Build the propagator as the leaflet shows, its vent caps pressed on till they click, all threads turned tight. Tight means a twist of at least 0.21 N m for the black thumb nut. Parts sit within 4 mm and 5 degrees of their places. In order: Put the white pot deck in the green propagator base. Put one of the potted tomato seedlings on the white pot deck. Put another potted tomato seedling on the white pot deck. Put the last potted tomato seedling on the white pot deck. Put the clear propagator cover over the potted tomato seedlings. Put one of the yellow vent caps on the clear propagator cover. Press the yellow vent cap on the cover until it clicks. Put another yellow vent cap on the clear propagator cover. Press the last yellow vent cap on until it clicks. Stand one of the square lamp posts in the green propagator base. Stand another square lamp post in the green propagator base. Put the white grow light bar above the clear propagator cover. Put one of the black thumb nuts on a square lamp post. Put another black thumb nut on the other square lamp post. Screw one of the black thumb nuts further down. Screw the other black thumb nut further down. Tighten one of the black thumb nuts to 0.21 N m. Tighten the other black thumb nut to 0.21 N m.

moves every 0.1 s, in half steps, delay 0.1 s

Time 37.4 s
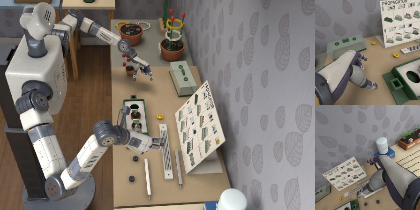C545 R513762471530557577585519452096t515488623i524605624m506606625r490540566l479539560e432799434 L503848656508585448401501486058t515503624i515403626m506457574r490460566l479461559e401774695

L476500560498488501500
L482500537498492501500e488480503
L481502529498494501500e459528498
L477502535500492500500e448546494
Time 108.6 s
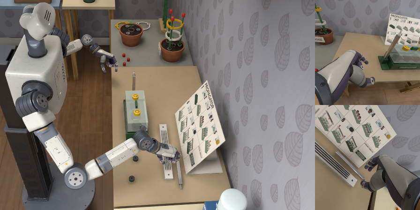C545 R544851500513599496597488521042t515519624i524575626m506575625r490540566l479539559e442819462 L456843659523571433405500468033t515486624i515420625m506456575r490460566l479461560e352823643

R557580479514516515500
R541568489511514513500
R529552495506510508500
R518532500503504505500
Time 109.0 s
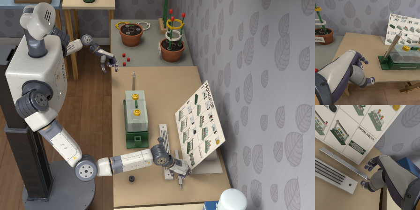C545 R555866496501600506600499509042t515519624i524575626m506575625r490540566l479539559e451817471 L456843659523571433405500468033t515486624i515420625m506456575r490460566l479461560e352823643

R507514501
hold
hold
hold
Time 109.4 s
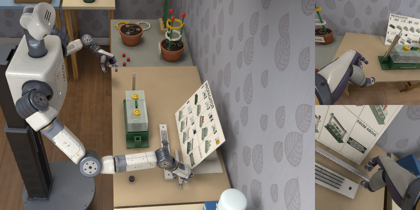C545 R556869496499600507600500508042t515519624i524575626m506575625r490540566l479539559e452816472 L456843659523571433405500468033t515486624i515420625m506456575r490460566l479461560e352823643

R502516499499502498500t500504500i500494500m500495500
R504528498501502497500
R502528499t500504500i500494499m500495500
R502514499t500503500i500494500m500495500
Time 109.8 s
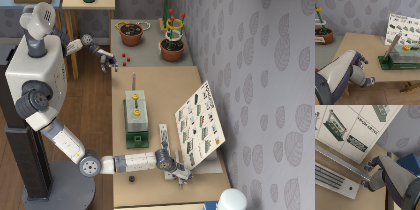C545 R557872495500600507600499507034t515522624i524570626m506571625r490540566l479539559e452817473 L456843659523571433405500468033t515486624i515420625m506456575r490460566l479461560e352823643

R500506500t500503500i500495500m500495500
Rt500503500i500496500m500495500
Rt500504500i500494500m500495500
Rm500495500
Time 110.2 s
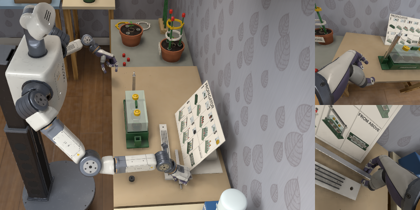C545 R557874495500600507600499507025t515525624i524564625m506565625r490540566l479539559e452817474 L456843659523571433405500468033t515486624i515420625m506456575r490460566l479461560e352823643

Rt500504500i500495500m500495500
Rt500504500i499494500m500495500
Rt500504500i499494500m500495500
Rt499504500m500495500
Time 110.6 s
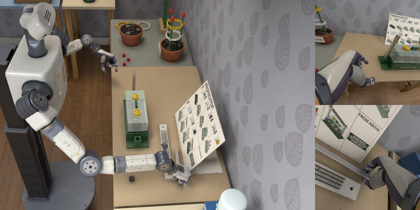C545 R557874495500600507600499507014t515529624i524558626m506559625r490540566l479539559e452817474 L456843659523571433405500468033t515486624i515420625m506456575r490460566l479461560e352823643

Rt499500500i500500499m500495500
Rt500506499i500495499m500498499
Rt501514496i499492497m500496497r500500498l500500498
R500500500t502522493i498489496m499493495r500500497
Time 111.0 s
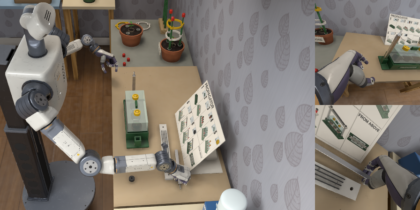C545 R557874495501600507600499507013t515529625i524556626m506556626r490540566l479539559e452817474 L456843659523571433405500468033t515486624i515420625m506456575r490460566l479461560e352823643

R498494501t502522493i497489496m499492496l501500497
R495472504i497488496m499491496r500500497
R491446509499498498500r500500497l501501498
R480418518489488486500t503521493l501500498
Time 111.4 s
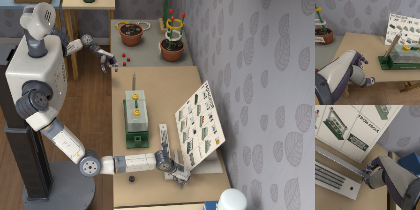C545 R556870496501600507600499507011t515530624i524556626m506556625r490540562l479539556e451817472 L456843659523571433405500468033t515486624i515420625m506456575r490460566l479461560e352823643

R466400530476474474500r500500497l500500498
R450396544470466466500
R445404551467462460500r500501497l500500498
R438416556467460458500
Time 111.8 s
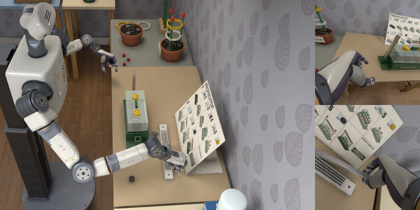C545 R549850502521597492595482527011t515530624i524556626m506556625r490540559l479539554e441820462 L456843659523571433405500468033t515486624i515420625m506456575r490460566l479461560e352823643

R438424556465460459500e460500455
R438432556466460461500r500501499l500501499
R438436556466460461500
R437440557467460458500
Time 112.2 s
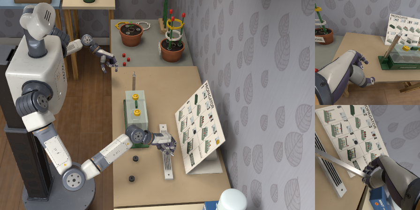C545 R537834514553582479574467559011t515530624i524556626m506556625r490541557l479540552e434820454 L456843659523571433405500468033t515486624i515420625m506456575r490460566l479461560e352823643

R437442555467460458500r499501499l500501499
R438442552465460459500
R438442552465460459500
R437444555467460458500
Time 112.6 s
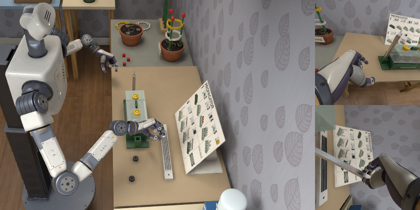C545 R525820525581556481543467584011t515530624i524556626m506556625r490542556l478541551e429817447 L456843659523571433405500468033t515486624i515420625m506456575r490460566l479461560e352823643

R436448555467460460500
R428458563466462461500
R426476567467462460500
R432508562472466465500
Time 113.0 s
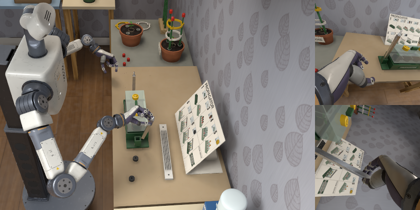C545 R511809538596527496509482598011t515530624i524556626m506556625r490542556l478541551e427815443 L456843659523571433405500468033t515486624i515420625m506456575r490460566l479461560e352823643

R444534549476474474500
R459542535482480480500
R476536523489486486500
R489524510
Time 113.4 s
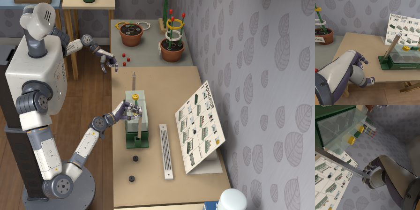C545 R500814548599508511489498599011t515530624i524556626m506556625r490542556l478541551e422818444 L456843659523571433405500468033t515486624i515420625m506456575r490460566l479461560e352823643

hold
hold
hold
hold
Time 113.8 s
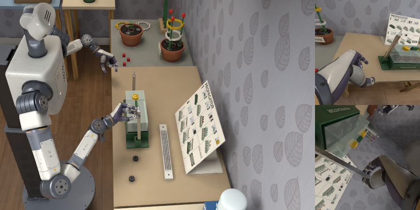C545 R499816549599507513487499599011t515530624i524556626m506556625r490542556l478541551e422818444 L456843659523571433405500468033t515486624i515420625m506456575r490460566l479461560e352823643

R500500500500498500500t504522493i497487495r500501499l500501500
R499500503500492504500
R500502504499490507500
R502504504500492504500
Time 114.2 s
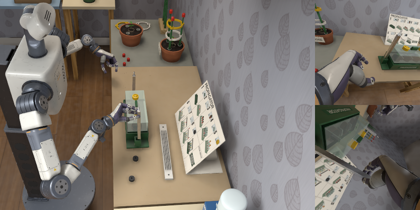C545 R499817549598509516484499599011t515530625i523556626m506556625r490543556l478542551e424815442 L456843659523571433405500468033t515486624i515420625m506456575r490460566l479461560e352823643

R500510500
R500512500
R500512500
R500512500
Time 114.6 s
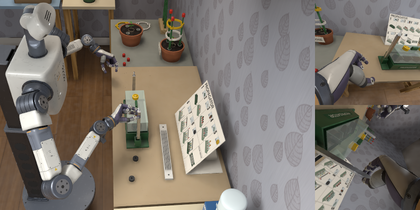C545 R499818549598510518482499598011t515530625i523556626m506556625r490543556l478542551e423816442 L456843659523571433405500468033t515486624i515420625m506456575r490460566l479461560e352823643

R500516500499500503500
R502500499499500503500
hold
hold
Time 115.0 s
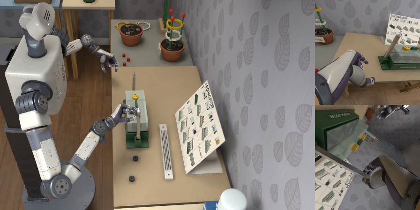C545 R499818549598510518482499598011t515530625i523556626m506556625r490543556l478542551e424815442 L456843659523571433405500468033t515486624i515420625m506456575r490460566l479461560e352823643

hold
hold
hold
R498492501497506499500
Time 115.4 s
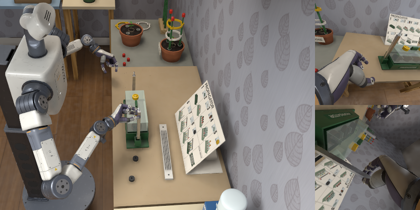C545 R499818549598510518482499598011t515530625i523556626m506556625r490543556l478542551e424815442 L456843659523571433405500468033t515486624i515420625m506456575r490460566l479461560e352823643

R498484501496512500500
hold
R498494501
R498498501
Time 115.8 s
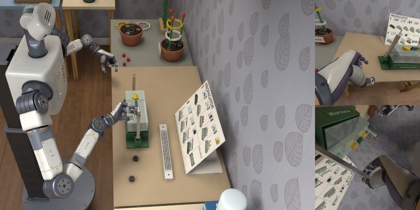C545 R499816549599510513487501599011t515530625i523556626m506556625r490543556l478542551e425816443 L456843659523571433405500468033t515486624i515420625m506456575r490460566l479461560e352823643

Rm500493497
hold
R501502502499498498500
hold
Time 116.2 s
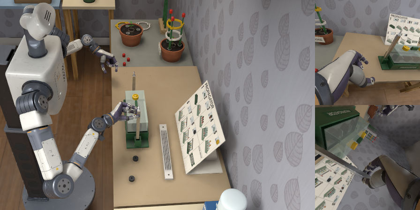C545 R499816549599510513487501599011t515530625i523556626m506556625r490543556l478542551e425816443 L456843659523571433405500468033t515486624i515420625m506456575r490460566l479461560e352823643

R500506500500498500500
R500510500
R500514500
R500512500
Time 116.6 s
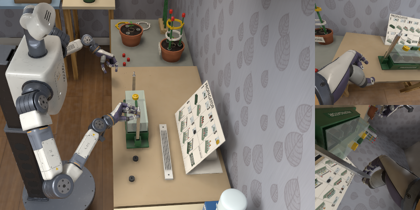C545 R499818550598510514485501599011t515530625i523556626m506556625r490543556l478542551e424816443 L456843659523571433405500468033t515486624i515420625m506456575r490460566l479461560e352823643

R500512500
R500512500
R500512500
R500510500
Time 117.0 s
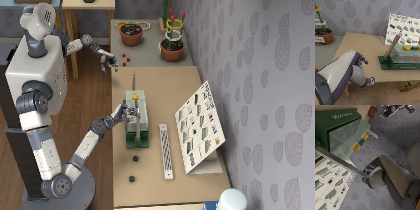C545 R499820550598510514485501599011t515530625i523556626m506556625r490543556l478542551e422818444 L456843659523571433405500468033t515486624i515420625m506456575r490460566l479461560e352823643

R500512500
R500512500
R500512500
R500512500
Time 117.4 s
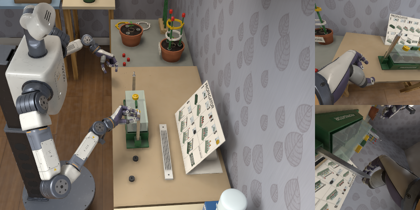C545 R499823550598510514485501599011t515530625i523556626m506556625r490543556l478542551e421819445 L456843659523571433405500468033t515486624i515420625m506456575r490460566l479461560e352823643

R500512500
R500512500
R500512500
R499512498
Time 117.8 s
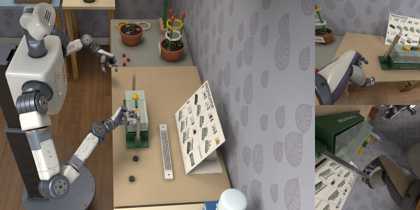C545 R499825550598510514485501599011t515530625i523556626m506556625r490543556l478542551e419820445 L456843659523571433405500468033t515486624i515420625m506456575r490460566l479461560e352823643

R500510500
R500510500
R500512500
R498512501
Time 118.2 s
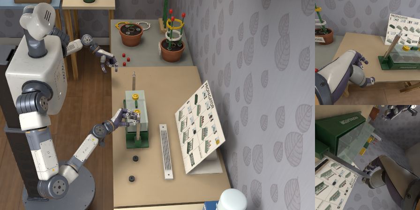C545 R499828549598510514485501599011t515530625i523556626m506556625r490543556l478542551e418821446 L456843659523571433405500468033t515486624i515420625m506456575r490460566l479461560e352823643

R500510500
R500506500
hold
hold
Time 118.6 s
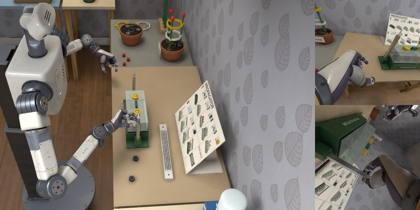C545 R499829550598510514485501599011t515530625i523556626m506556625r490543556l478542551e417822446 L456843659523571433405500468033t515486624i515420625m506456575r490460566l479461560e352823643

Rt505520493i498488495
Rt502509498i499495498m500497499
Rt500499500i500501500m500501500
Rt500497500i500503500m500503500
Rt500496500i500504500m500505500
Rt501489499i500515499m500514499r500499502l500499501
Rt501479500i499526499m500523500r500498506l501498504
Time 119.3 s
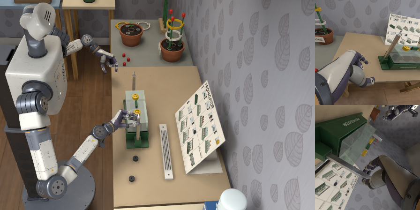C545 R499830550598510514485501599019t514526625i523560626m507561625r490543556l478542551e417822446 L456843659523571433405500468033t515486624i515420625m506456575r490460566l479461560e352823643

Rt500479500i499524500m500524500r500499504l501497505
Rt500487500i500517499m500517500r500497504l501499504
Rr500498504l500500503
Rl500500503
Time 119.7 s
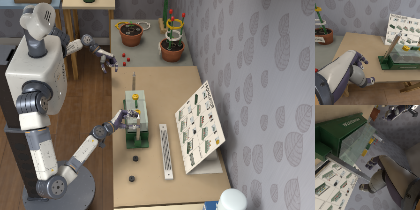C545 R499830550598510514485501599066t515506625i523587626m507586625r490540561l478540556e417822446 L456843659523571433405500468033t515486624i515420625m506456575r490460566l479461560e352823643

hold
Rr500500502
R497500499r500501502l501500501
R493500499
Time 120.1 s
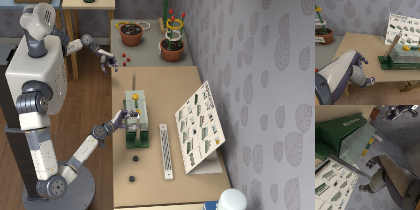C545 R499830550598510514485501599068t515505624i523588625m507588625r490539565l478539559e417822446 L456843659523571433405500468033t515486624i515420625m506456575r490460566l479461560e352823643

R484500499
R476500496
R466494508
R456484523501502502500
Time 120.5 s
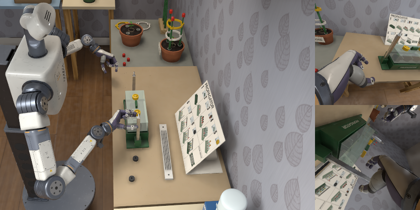C545 R495830549598510514485502599068t515505624i523588625m507588625r490540566l479540559e413823446 L456843659523571433405500468033t515486624i515420625m506456575r490460566l479461560e352823643

R463470558511510513500
R483454590521518525500
R520448606530526534500
R557454599532530538500
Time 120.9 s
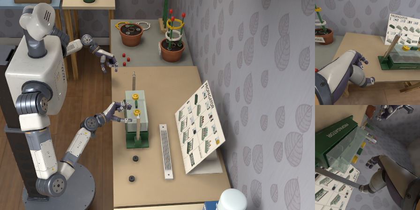C545 R489822562598521507495490599068t515505624i523588625m507588625r490540566l479540559e419833464 L456842659523571433405500468033t515486624i515420625m506456575r490460566l479461560e352823643

R590466576533532542500
R609480547535532545500
R620488518537534544500
R620490496537534544500e572472563
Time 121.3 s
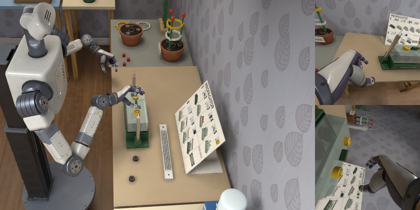C545 R508817576586550494524470592068t515505624i523588625m507588625r490540566l479540559e431836493 L456843659523571433405500468033t515486624i515420625m506456575r490460566l479461560e352823643

R615494476536534543500e590452517
R612494457536534543500e594440488
R597512444536534543500e576444468
R581536434538534542500e555450453
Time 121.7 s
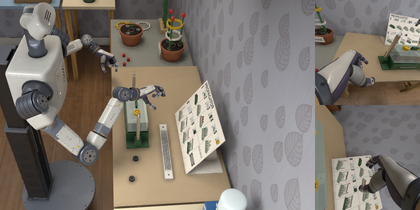C545 R530817571564576492556461573068t515505624i523588625m507588625r490540566l479540559e449825493 L456843659523571433405500468033t515486624i515420625m506456575r490460566l479461560e352823643

R558564432536534543500e523476460
R537582433536532543500e501492464
R518596440536532543500e486506471
R509604440536534543500e477514476
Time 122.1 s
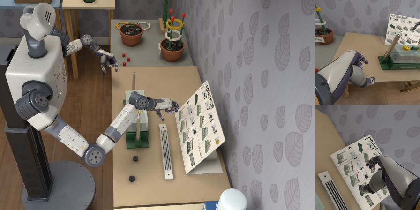C545 R541832558536593502582467547068t515505624i523588625m507588625r490540566l479540559e451822486 L456843659523571433405500468033t515486624i515420625m506456575r490460566l479461560e352823643

R500610445536532543500e473518482
R497612444533532542500e471520485
R497602448528528535500
R497588457522522527500
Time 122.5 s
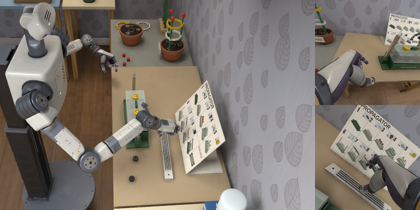C545 R540855547508597521597487520068t515505624i523588625m507588625r490540566l479540559e446825483 L456843659523571433405500468033t515486624i515420625m506456575r490460566l479461560e352823643

R498568468516514519500
R499548476511510513500
R499526485505506506500
hold
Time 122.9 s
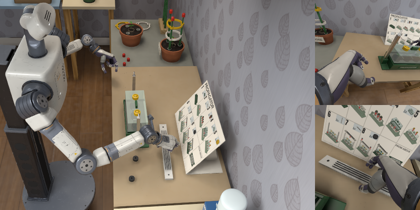C545 R539868541498595531600499509068t515505624i523588625m507588625r490540566l479540559e443827482 L456843659523571433405500468033t515486624i515420625m506456575r490460566l479461560e352823643

R500502500
R501500502500500500500
Rt500502500i500496500m500498500
R500510500t500512500i500486500m500488500
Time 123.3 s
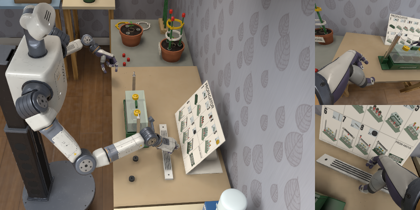C545 R539869541498595531600499508068t515505624i523588625m507588625r490540566l479540559e443827482 L456843659523571433405500468033t515486624i515420625m506456575r490460566l479461560e352823643

R500524500
R500528500t500511500i500488500m500488500
R501518502t500510500i500490500m500489500
R500508500t500510500i500496500m500495500
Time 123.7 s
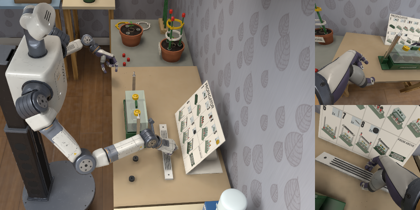C545 R539873540498595531600499508042t515517625i523573625m507574625r490540566l479540559e443828483 L456843659523571433405500468033t515486624i515420625m506456575r490460566l479461560e352823643

R500504500t500504500i500502500m500495500
Rt500505499i500498500m500498499
Rt501512497i499492499m499493498r500500497l500500498
Rt501520495i499489498m499489496
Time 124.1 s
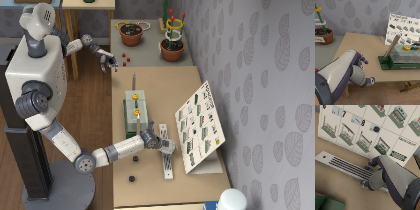C545 R539873541498595531600499508036t515520625i524571625m507571625r490540565l479540559e443828484 L456843659523571433405500468033t515486624i515420625m506456575r490460566l479461560e352823643

Rt501520495r500500497l501500497
Rt501522494i499489497m500488496r500500497
R500500500l501501498
R500498500r500500497l500500498
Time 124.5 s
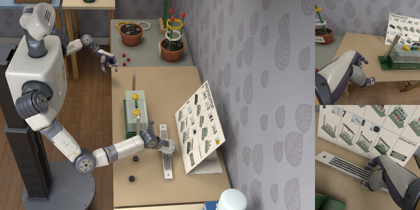C545 R539873541498595531600499508035t515521624i523570625m507570625r490540561l479540556e443828484 L456843659523571433405500468033t515486624i515420625m506456575r490460566l479461560e352823643

R498482501
R495460504r500501497l500500498
R489432514
R481410525500498500500r500501498l500501498
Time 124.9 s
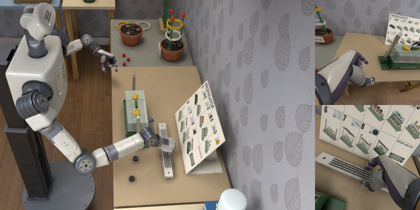C545 R538866542498595531600499508034t515521624i524570625m507570625r490541558l479540553e443827483 L456843659523571433405500468033t515486624i515420625m506456575r490460566l479461560e352823643

R473396535
R464392542r500501498l500501498
R457394549e524482499
R454398553e534470492
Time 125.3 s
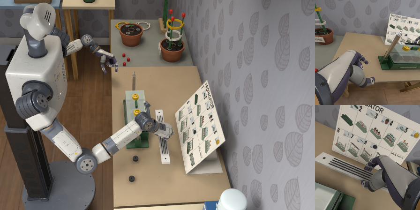C545 R531845550498595531600499509034t515521624i524570625m507570625r490541556l478541551e446826483 L456843659523571433405500468033t515486624i515420625m506456575r490460566l479461560e352823643

R453400554500498500500t502522495r499502499e538470501
R450402557501496502500e545462505
R451402559e556448502
R451402559e561440506
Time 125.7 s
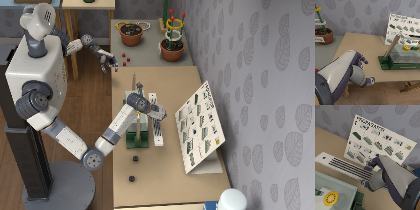C545 R521824561497595531599499510035t515521624i524570625m507570625r490543556l478541551e455817483 L456843659523571433405500468033t515486624i515420625m506456575r490460566l479461560e352823643

R449404560500498500500e562434513
R445406562e566418513
R441422566e565410515
R437444572501498502500e553420528
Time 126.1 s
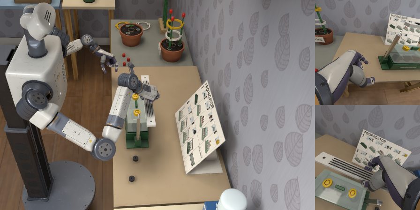C545 R509806574498595531599499511035t515521624i524570625m507570625r490543556l478541551e468801486 L456843659523571433405500468033t515486624i515420625m506456575r490460566l479461560e352823643

R442480568e528460540
R452512557
R464532540500498500500
R476532525500498500500
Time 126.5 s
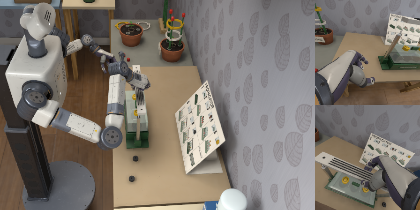C545 R498806586497595531599499512035t515521624i524570625m507570625r490543556l478541551e471798493 L456843659523571433405500468033t515486624i515420625m506456575r490460566l479461560e352823643

R488522512
hold
hold
hold
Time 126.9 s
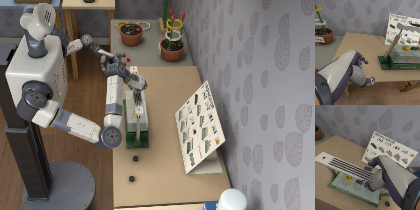C545 R497809588497595531599500512035t515521624i524570625m507570625r490543556l478541551e470800494 L456843659523571433405500468033t515486624i515420625m506456575r490460566l479461560e352823643

R500502500
R502504499503502501500
R502506499
R500508500
hold
